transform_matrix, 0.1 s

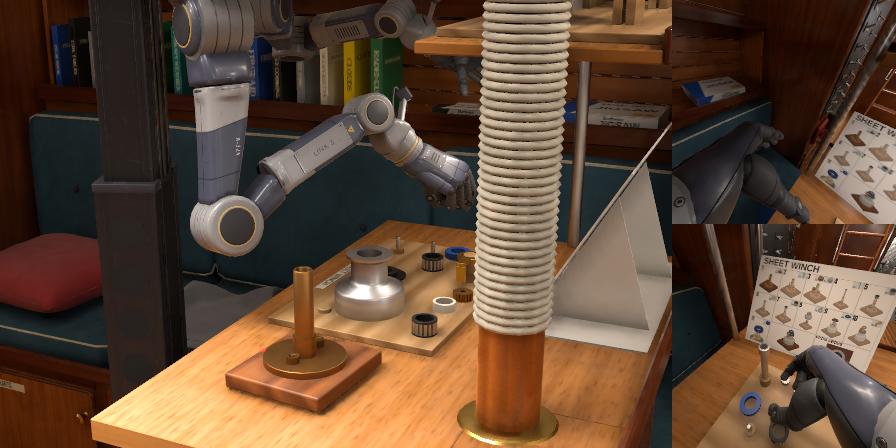R 448 -15 994, 15 49 -86, 96 -30 0, 24, tips 15 20 124, 16 73 125, 6 44 75, -10 40 66, -21 39 59. L 525 251 1154, 41 -58 -71, -82 -57 0, 96, tips 15 12 123, 21 -106 124, 4 -106 125, -13 -107 122, -28 -104 102. Base. Camera 376 -1602 1440, -8 95 -29, 100 8 -1
right matrix: 0.256 0.955 0.149 0.448 0.823 -0.296 0.485 -0.015 0.507 -0.001 -0.862 0.994; gripper: 0.024; thumb: 0.015 0.020 0.124; index: 0.016 0.073 0.125; middle: 0.006 0.044 0.075; ring: -0.010 0.040 0.066; little: -0.021 0.039 0.059
left matrix: 0.401 -0.821 0.406 0.525 -0.580 -0.571 -0.581 0.251 0.709 -0.002 -0.705 1.154; gripper: 0.096; thumb: 0.015 0.012 0.123; index: 0.021 -0.106 0.124; middle: 0.004 -0.106 0.125; ring: -0.013 -0.107 0.122; little: -0.028 -0.104 0.102
base: 0.000 0.000 0.000

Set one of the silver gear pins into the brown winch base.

right matrix: 0.308 0.941 0.138 0.422 0.859 -0.338 0.384 0.002 0.408 0.000 -0.913 0.982; gripper: 0.014; thumb: 0.015 0.028 0.124; index: 0.015 0.069 0.125; little: -0.022 0.038 0.060
left matrix: 0.401 -0.821 0.406 0.525 -0.581 -0.571 -0.581 0.251 0.709 -0.003 -0.705 1.154
